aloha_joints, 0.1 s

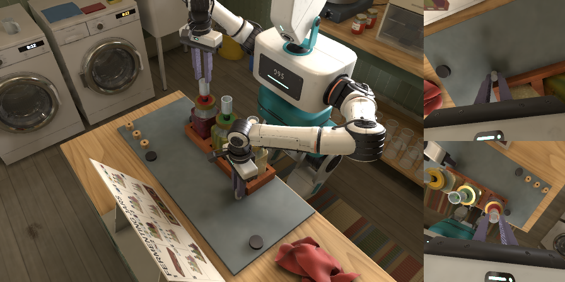R joints 138 30 -99 92 -47 105 -136, 376 -128 1175, 0 0 -100, 34 -94 0, 29. L joints 116 36 -114 99 -70 80 -133, 466 171 939, 0 0 -100, -18 -98 0, 19. Torso joints 315. Base. Camera 887 641 1824, -40 -57 -72, -80 60 -3
[2.025, 0.626, -1.990, 1.728, -1.226, 1.388, -2.328, 0.15, 2.417, 0.525, -1.724, 1.600, -0.827, 1.826, -2.372, 0.22, 0.315, 0.000, 0.000, 0.000]

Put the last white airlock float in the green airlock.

[2.084, 0.622, -1.937, 1.686, -1.165, 1.484, -2.351, 0.00, 2.397, 0.485, -1.719, 1.470, -0.858, 1.880, -2.444, 0.46, 0.315, 0.000, 0.000, 0.000]
